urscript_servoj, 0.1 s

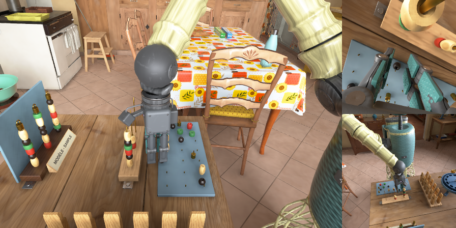R joints 147 29 31 123 -54 -51 49, 599 -155 41, 0 0 -100, 11 -99 0, 28. Torso joints 466. Camera 613 266 427, -10 -84 -54, -100 9 4
servoj([2.5574, 0.5001, 0.5367, 2.1525, -0.9338, -0.8951, 0.8494])
rq_move(191)
set_torso([0.466])

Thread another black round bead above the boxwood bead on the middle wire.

servoj([2.5414, 0.4892, 0.5229, 2.1575, -0.9498, -0.8665, 0.8587])
